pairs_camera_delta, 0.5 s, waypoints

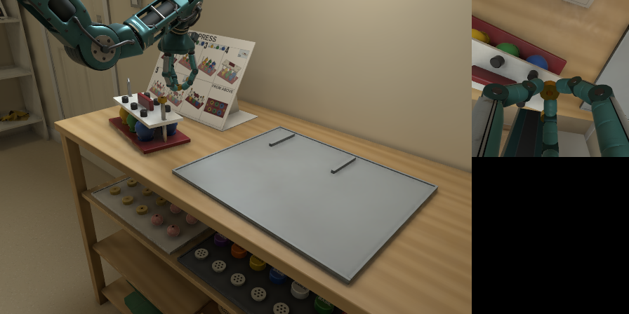R -165 -206 1014, -3 89 46, 54 41 -74, 18, tips 0 -18 151, 15 8 151, -15 9 151. Base. Camera 468, 3 -88 -47

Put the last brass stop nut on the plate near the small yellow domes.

position x=-112 y=-64 z=+67 rotation rx=+1.8 ry=-28.8 rz=-15.1 grip=-14 thumb thumb_x=+0 thumb_y=+20 thumb_z=-11 index index_x=-22 index_y=-15 index_z=-16 middle middle_x=+22 middle_y=-16 middle_z=-15 | base forward=+0 left=+0 turn_left=+0.0
